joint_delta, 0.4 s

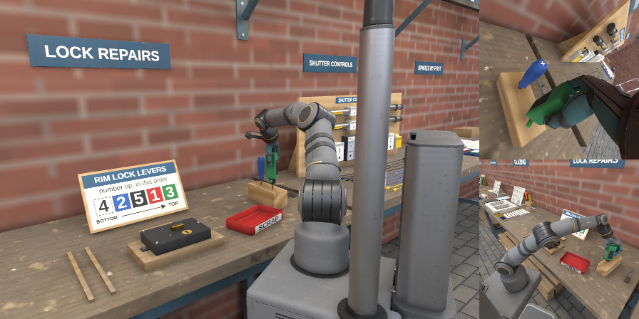R joints 77 43 46 66 -64 63 66, 388 -484 1063, 0 0 -100, 0 -100 0, 39, tips 13 12 105, 20 63 105, 5 64 105. Torso joints 572. Base. Camera -126 743 1352, 47 -86 -20, -88 -47 -3

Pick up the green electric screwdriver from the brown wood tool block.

R512491515490514502459483t501517497i499492499m500491498
